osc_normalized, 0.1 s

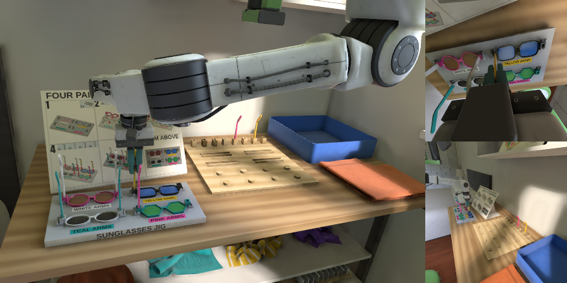R 596 432 110, 1 -1 -100, 15 -99 1, 8. Base. Camera -172 419 508, 90 -23 -37, -21 -97 9

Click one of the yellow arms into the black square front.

[-0.002, 0.002, -0.015, 0.000, 0.000, 0.000, 1.00, 0.000, 0.000, 0.000]
